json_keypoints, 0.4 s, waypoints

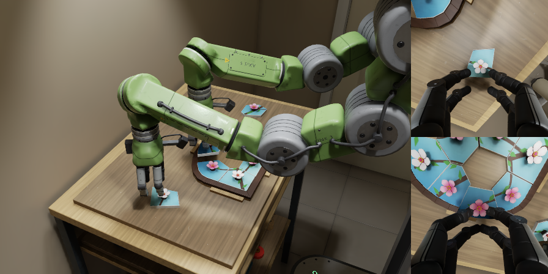R 510 78 911, 0 -1 -100, -33 94 -1, 14, tips 18 -15 146, 18 15 145, -18 6 142, -18 -5 142. L 539 278 910, -1 0 -100, -49 87 0, 31, tips 19 24 147, 18 -24 147, -18 -24 147, -18 24 146. Base. Camera 112 830 1566, 36 -71 -60, -90 -44 -2
{"right": {"points": [509.9, 78.3, 1030.9, 515.9, 61.6, 911.0, 504.8, 93.4, 910.8], "thumb": [18.5, -14.6, 145.9], "index": [18.4, 15.1, 145.3], "middle": [-18.4, 5.7, 142.3], "ring": [-18.4, -5.0, 142.4]}, "left": {"points": [539.7, 277.9, 1029.6, 526.3, 299.9, 909.7, 551.5, 255.5, 909.6], "thumb": [18.6, 23.6, 147.0], "index": [18.4, -23.5, 146.8], "middle": [-18.4, -23.7, 146.7], "ring": [-18.4, 23.8, 146.4]}, "base": [0.0, 0.0, 0.000]}

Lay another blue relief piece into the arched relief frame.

{"right": {"points": [510.3, 78.7, 1017.1, 513.6, 68.5, 897.2, 507.1, 87.4, 897.0], "thumb": [18.5, 3.0, 137.7], "index": [18.4, -8.9, 134.3], "middle": [-18.4, -9.1, 134.3], "ring": [-18.4, 9.7, 134.4]}, "left": {"points": [539.5, 278.0, 1015.5, 526.6, 300.4, 895.6, 552.1, 255.7, 895.5], "thumb": [18.6, 24.5, 147.2], "index": [18.4, -24.2, 147.4], "middle": [-18.4, -24.0, 146.8], "ring": [-18.4, 23.9, 147.0]}}
